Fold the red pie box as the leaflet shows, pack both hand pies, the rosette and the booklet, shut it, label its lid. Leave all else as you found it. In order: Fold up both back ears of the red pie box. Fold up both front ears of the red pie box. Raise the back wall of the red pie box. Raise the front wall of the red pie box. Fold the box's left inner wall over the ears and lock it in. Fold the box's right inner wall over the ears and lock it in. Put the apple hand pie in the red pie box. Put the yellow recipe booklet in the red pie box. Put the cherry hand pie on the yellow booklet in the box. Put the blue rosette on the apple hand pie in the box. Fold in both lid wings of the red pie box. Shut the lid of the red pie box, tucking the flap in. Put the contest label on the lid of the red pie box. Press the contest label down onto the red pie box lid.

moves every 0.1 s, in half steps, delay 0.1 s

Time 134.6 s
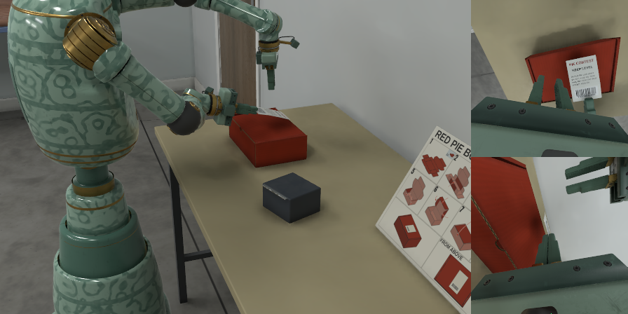C525 R508683713592526529524403508000e457651627 L524671738506600502488502401022e454594754

R490538498 L515564424
R493524499 L512562436
R496512500 L508558462
R500504500 L503552486
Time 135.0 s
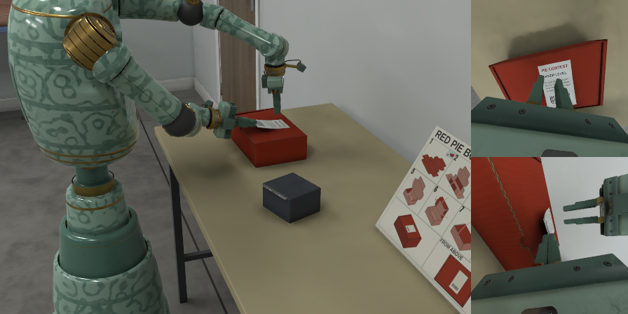C525 R507692713592525530524403508000e454652629 L527686721506600502488503401022e458605737

R500500500 L501542497
R500498500 L500534500
R499494498 L500518500
R499490498500500500518
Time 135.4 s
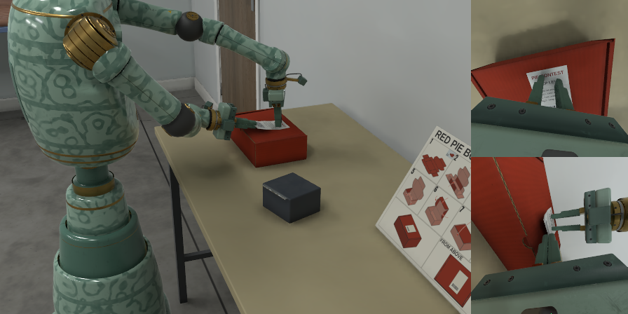C525 R507692713592526530524403508000e454652629 L528694719506600502488503401022e458614729

hold
hold
hold
R495498498 L500512500
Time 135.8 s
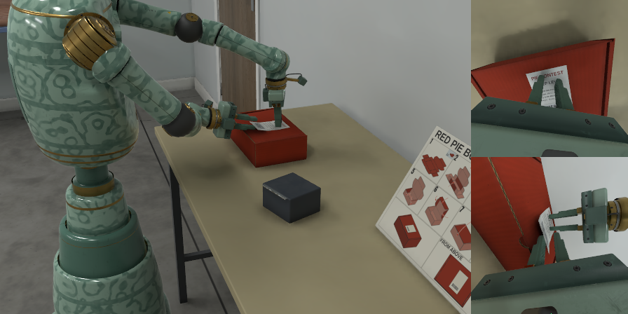C525 R507691713592526530524403508018e454652628 L528694719506600502488503401022e457615728

R467492484 L500498500
R439486465e489524455 L496484500
R449480448e497518442 L475482491
R475478441 L448490485
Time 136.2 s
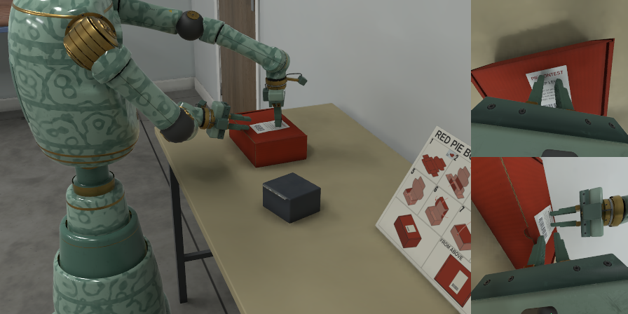C525 R500690709592526530525404508018e453655623 L528693719506600502488503401022e458612732

R492476436 L446504486
R499474426 L470522491
R500478435 L491528495
R500488465 L499516498
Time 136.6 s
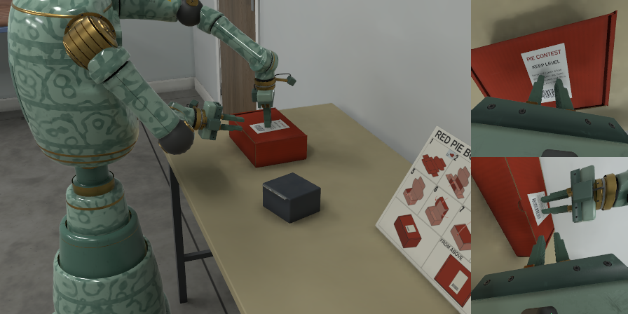C525 R496685696592527530525404508018e454657608 L519694717507600503488503401022e457605742

L499508498
R503500501 L499492498
L484482494
R499498498 L452482484
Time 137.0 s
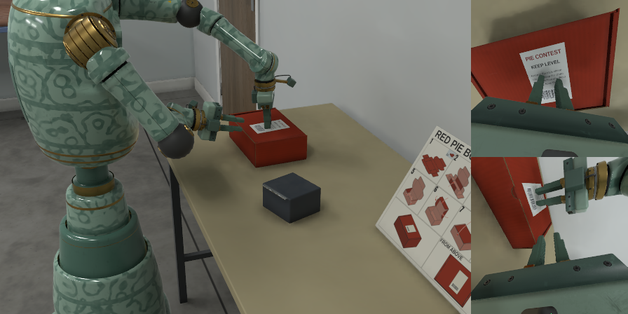C525 R496684691592526530525403508018e454657604 L519694717506600502488503401022e457606742

L440498482
L463522490
L489530496
hold
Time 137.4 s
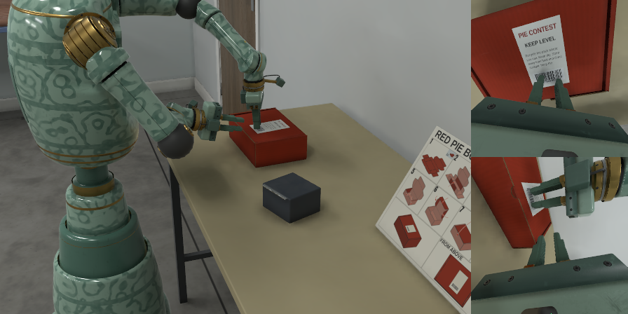C525 R496683691592526530525403508018e454657604 L510694714507600503488503401022e456601747

hold
hold
hold
R504490479e510492478 L497472508
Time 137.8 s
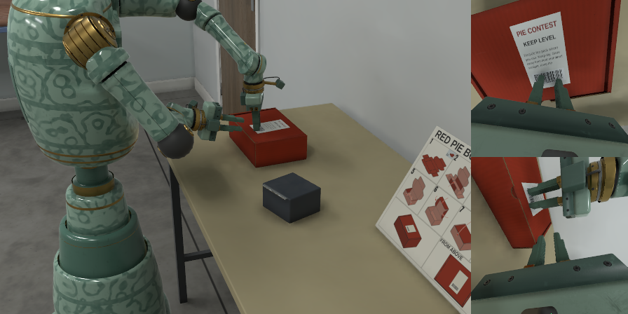C525 R496683691592526530525403508018e454657604 L510695714507600502488503401022e456602747

R508478457500500500513e514486457 L492434521500500500503
R509470446e512484447 L486424548
R508470447499500498526e509484446 L474440572500500500515
R508474449e508484447 L470452587e456470580
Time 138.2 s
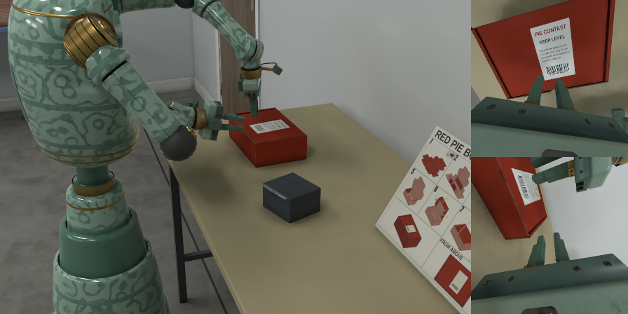C525 R498679682592526530525403508018e456654596 L507683720507600502488503401038e454593754

R509474450500500500540e507482449 L470456591500500500530e449482583
R508474449502500499540e504480448 L470456591e445482576
R507474451501500497522e504478453 L471458584
R504484470 L481472552501500502500
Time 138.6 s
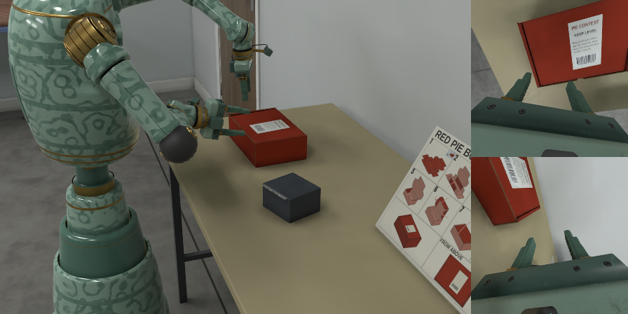C525 R499674671592526530525403508058e458650584 L501674740508600502488503401070e444587772

R501494491500502500500
hold
R500500500
hold
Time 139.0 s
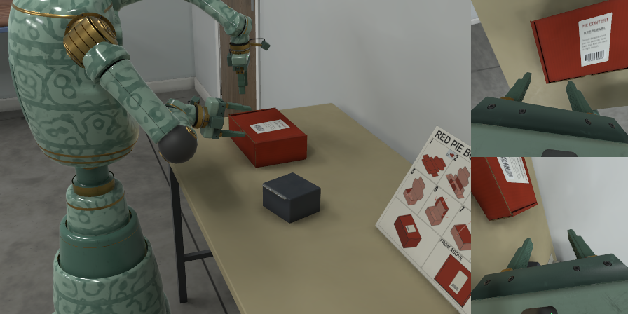C525 R500672669592526530525403508070e458649581 L500671744507600502488503401070e440586776

hold
hold
hold
hold
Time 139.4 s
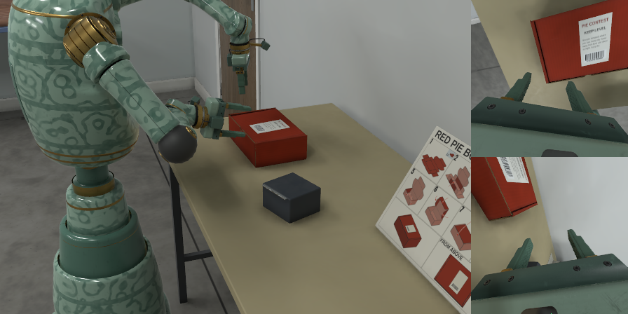C525 R500672669592526530525403508070e458649581 L500672744507600502488503401070e440586776

hold
hold
hold
hold
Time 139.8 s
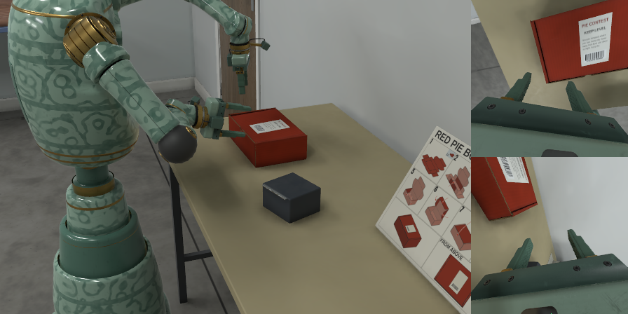C525 R500672669592526530525403508070e458649581 L500672744507600502488503401070e440586776

done
